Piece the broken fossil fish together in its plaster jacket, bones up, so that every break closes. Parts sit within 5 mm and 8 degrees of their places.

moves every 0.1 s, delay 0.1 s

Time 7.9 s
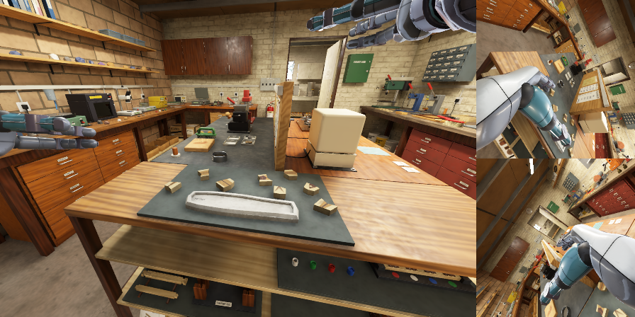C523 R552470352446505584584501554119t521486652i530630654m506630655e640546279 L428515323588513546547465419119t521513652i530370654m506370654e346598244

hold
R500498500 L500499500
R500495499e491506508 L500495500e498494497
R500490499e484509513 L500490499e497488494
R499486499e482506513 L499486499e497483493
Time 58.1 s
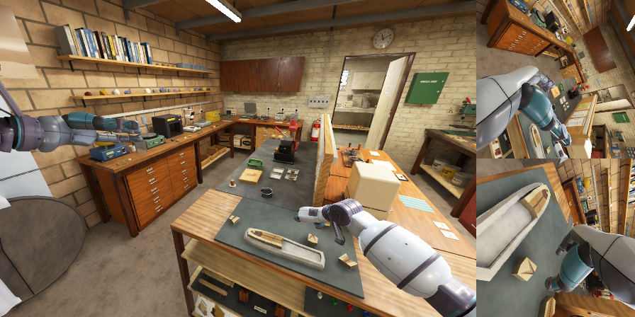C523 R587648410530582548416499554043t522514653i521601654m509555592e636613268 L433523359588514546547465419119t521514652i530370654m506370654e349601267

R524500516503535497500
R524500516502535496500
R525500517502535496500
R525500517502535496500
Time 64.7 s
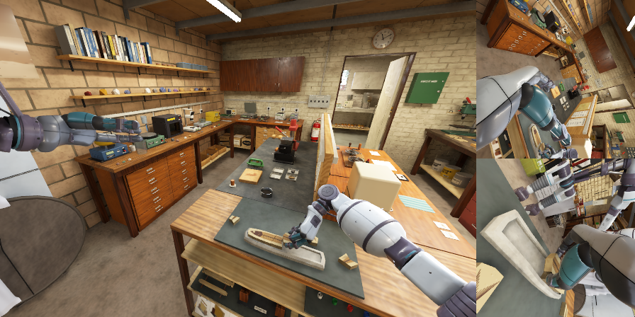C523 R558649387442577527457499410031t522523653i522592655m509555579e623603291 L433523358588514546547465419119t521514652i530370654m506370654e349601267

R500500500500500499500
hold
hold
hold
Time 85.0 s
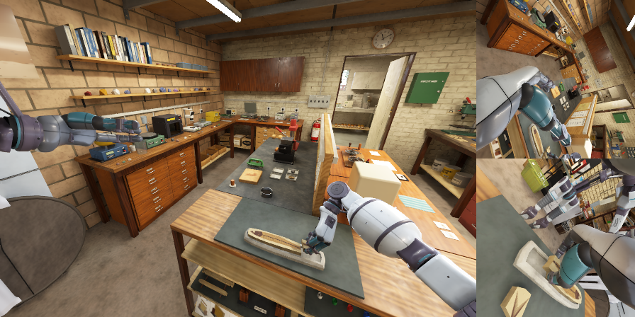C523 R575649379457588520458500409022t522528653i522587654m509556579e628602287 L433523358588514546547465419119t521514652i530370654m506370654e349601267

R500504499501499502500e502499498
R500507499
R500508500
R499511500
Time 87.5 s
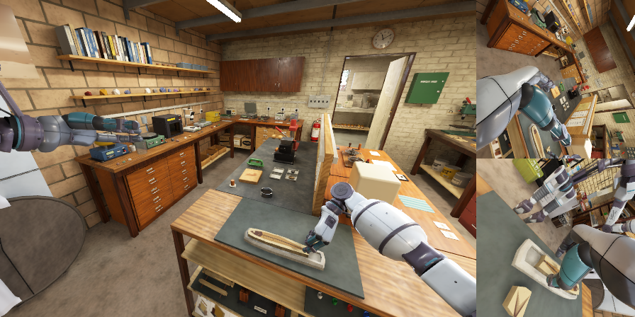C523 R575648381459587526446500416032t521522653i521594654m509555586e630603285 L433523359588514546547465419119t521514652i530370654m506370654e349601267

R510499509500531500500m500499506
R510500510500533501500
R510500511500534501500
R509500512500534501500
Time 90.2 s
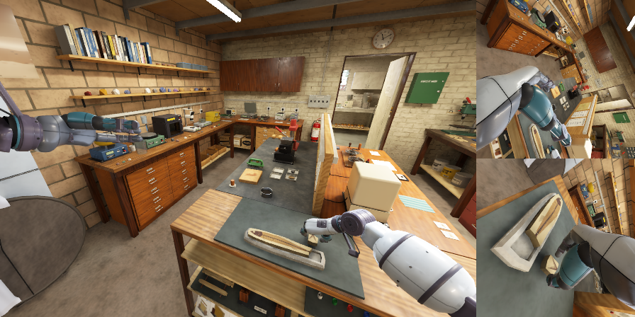C523 R589658397520589542410499544030t521523653i522593654m509554592e642611260 L433523358588514546547465419119t521514652i530370654m506370654e349601267

R499504500t500507500i501493500
Rt500505500i501494500
Ri500498500m500500499
Rt501506499i501494499m500500496
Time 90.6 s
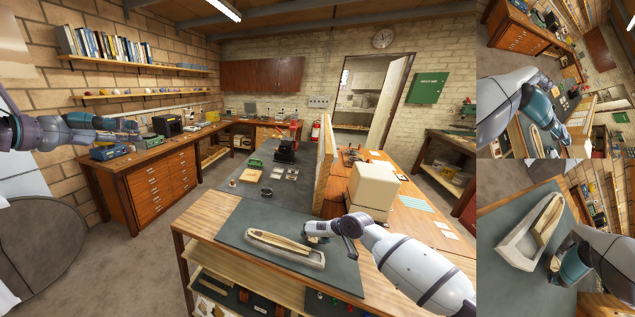C523 R589660397520589542410499544022t521528653i523587655m509554593e642612260 L433523358588514546547465419119t521514652i530370654m506370654e349601267

Rt501510498i501491498
Rm500500496
Rt501511498i501489498m500500496
Rm500500496
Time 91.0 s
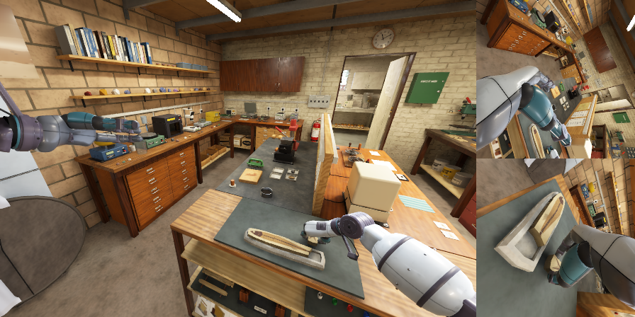C523 R589660396520589542410499544020t522530653i523586654m509554588e642612260 L433523358588514546547465419119t521514652i530370654m506370654e349601267

R500499500m500500496
R500494500t501511498m500500496
R501488500
R500478500m500500496
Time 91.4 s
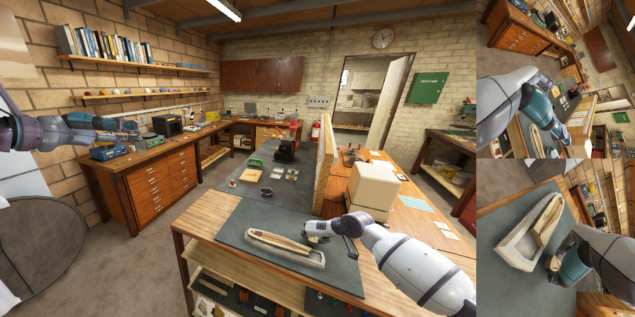C523 R589658396520589542410499544020t522530653i522586654m509554583e642611260 L433523358588514546547465419119t521514652i530370654m506370654e349601267

R500472499500498500500
R499472497500493500500
R500480493500487500500m500502498
R500490489499480500500
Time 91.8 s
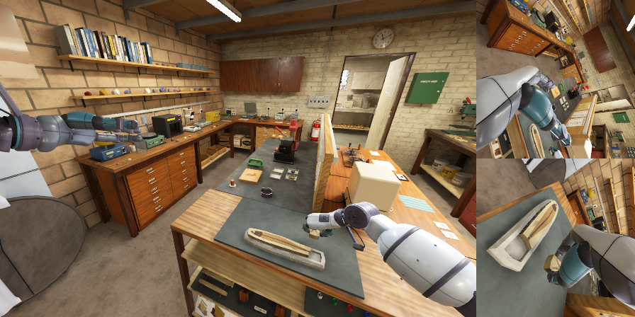C523 R588648396517589543407499537020t522530653i522586654m509554580e644608261 L433523358588514546547465419119t521514652i530370654m506370654e349601267

R500497487499473500500
R499500486499469500500
R499501485499467500500
R498500485499466500500
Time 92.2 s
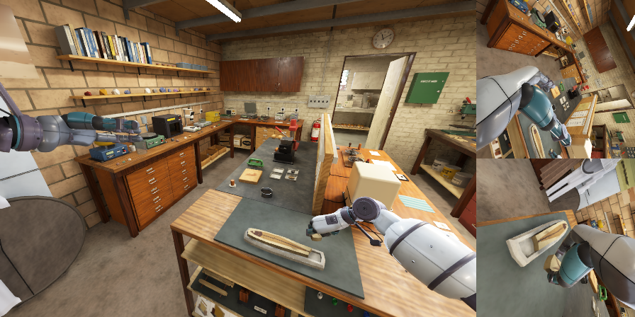C523 R587646390500589546400500499021t522530653i522586654m509556578e645605262 L433523358588514546547465419119t521514652i530370654m506370654e349601267

R498500485499466500500
R498500485499466500500
R498501485498466499500
R498501486498466499500e487490527
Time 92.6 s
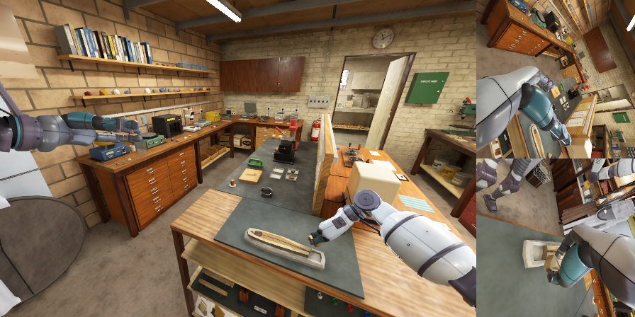C523 R586646383478588541412500452021t522530653i522586654m509556578e642604268 L433523358588514546547465419119t521514652i530370654m506370654e349601267

R497501486498466499500
R497501488499469499500
R497504489498472499500
R498505492498479499500
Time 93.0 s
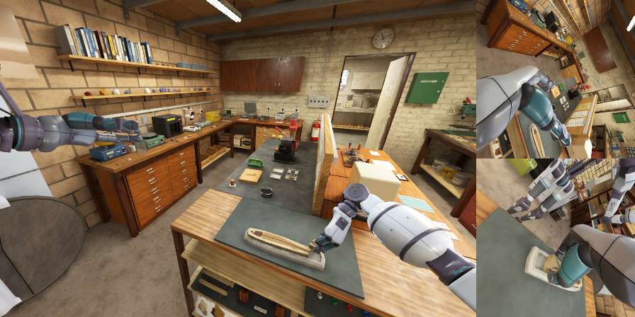C523 R584647377462589527443501418021t522530653i522586654m509556578e637601278 L433523359588514546547465419119t521514652i530370654m506370654e349601267

R498505494499486499500
R499505497499493499500
R500504498499497499500
hold
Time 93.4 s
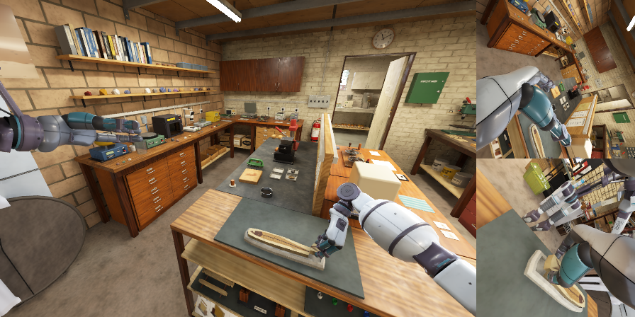C523 R584648375459589519458500409021t522530653i522586654m509556578e633600283 L433523359588514546547465419119t521514652i530370654m506370654e349601267

hold
hold
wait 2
R500500501501500501500
hold
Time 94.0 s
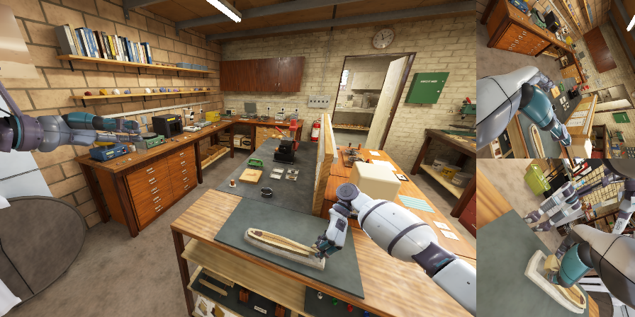C523 R584649375459589518459500409021t522530653i522586654m509556578e633600283 L433523359588514546547465419119t521514652i530370654m506370654e349601267

R501502501500499501500
R501504501500499501500
R500507501
R500509500
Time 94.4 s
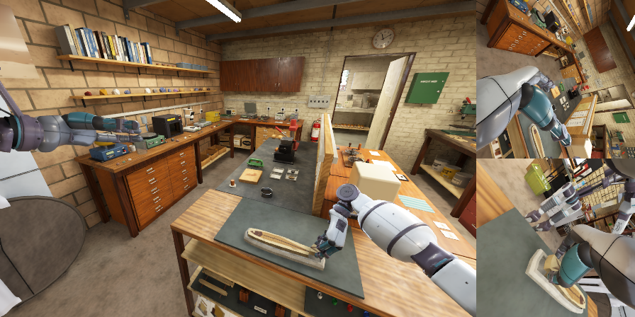C523 R584650375457589519460500408021t522530653i522586654m509556578e633601283 L433523359588514546547465419119t521514652i530370654m506370654e349601267

R499510500
R499510500
R499509500
R500507500
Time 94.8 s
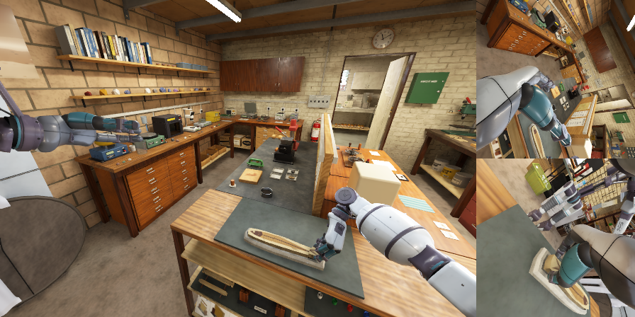C523 R583654375457588519460500408021t522530653i522586654m509556578e632602283 L433523359588514546547465419119t521514652i530370654m506370654e349601267

R500504500
R500502500
R500502500
hold
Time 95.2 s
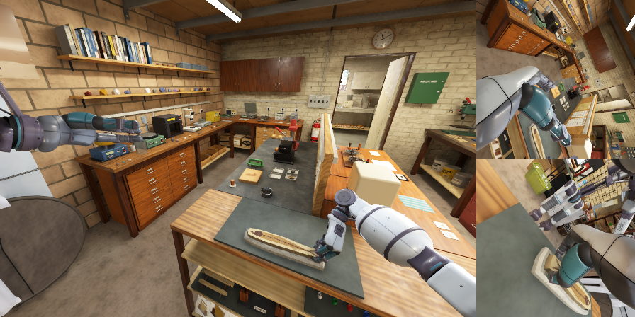C523 R583656375457588519460500408021t522530653i522586654m509556578e631603284 L433523359588514546547465419119t521514652i530370654m506370654e349601267

hold
Rt500506499i501495499
R500501500t500501500i500500501
R500500500t500499500i500501500
R500499500i500501500
R499493500t500499500i500502500
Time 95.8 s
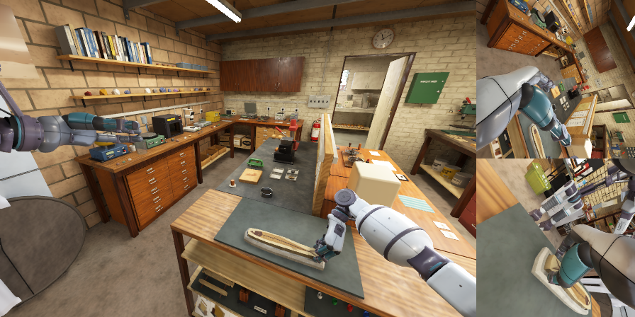C523 R583656375457588519460500409023t521528653i522586655m509556578e631603283 L433523359588514546547465419119t521514652i530370654m506370654e349601267

R500485500i500502500e505492500
R500470501t500495500i499505500m500500501e508487501
R502460500t500492500i499508500m500499506e512479501
R509454496500500501500t500490500i499511500m500499507e518473498
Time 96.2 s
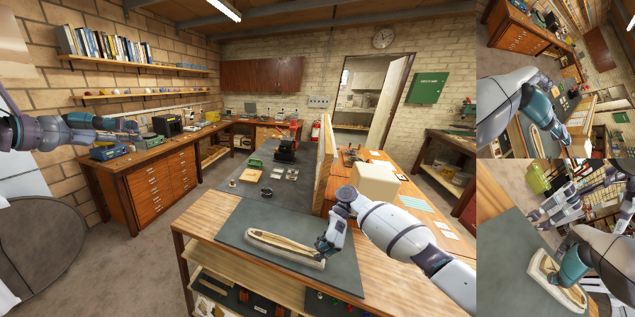C523 R583649375458589519460500409026t521526653i522589655m509556578e633600283 L433523358588514546547465419119t521514652i530370654m506370654e349601267

R520454492t500489500i500511500m500500507e524466493
R531465486m500500507e526469486
R539477483m500499506e524478481
R536489485m499499505
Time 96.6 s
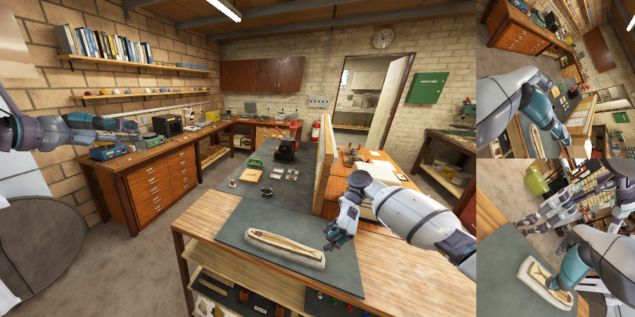C523 R591631372457588519459501409044t521514653i521602655m509555588e642588281 L433523358588514545547465419119t521514652i530370654m506370654e349601267

R526497489
R513501494
Rm500500501
hold
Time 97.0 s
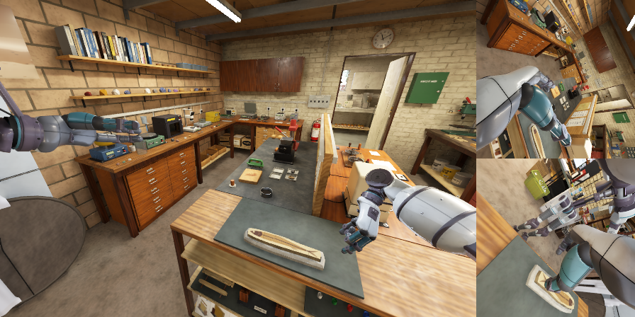C523 R602629367457588519459500409046t521512653i522603655m508554592e647585275 L433523358588514546547465419119t521514652i530370654m506370654e349601267

hold
hold
R501500500
hold
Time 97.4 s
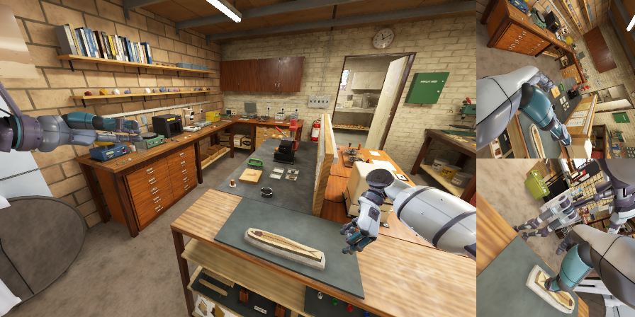C523 R602629367457588519460500409046t521512653i522603655m508554593e648585275 L433523358588514546547465419119t521514652i530370654m506370654e349601267

hold
hold
hold
hold
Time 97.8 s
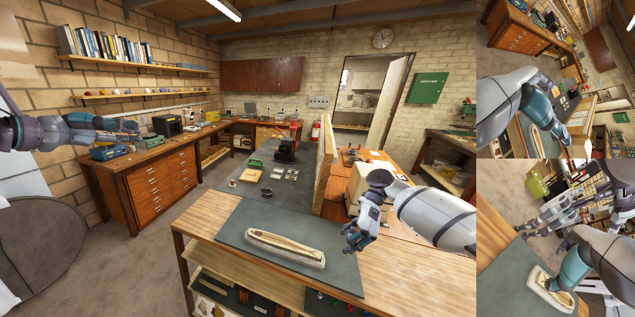C523 R602629367457588519460500409046t521512653i522603655m508554593e648585275 L433523358588514546547465419119t521514652i530370654m506370654e349601267

hold
hold
hold
hold
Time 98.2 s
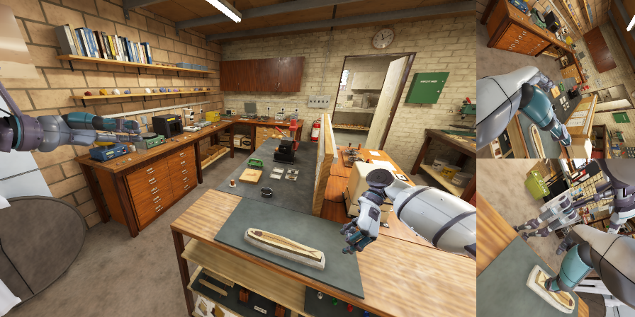C523 R602629367457588519460500409046t521512653i522603655m508554593e648585275 L433523358588514546547465419119t521514652i530370654m506370654e349601267

done
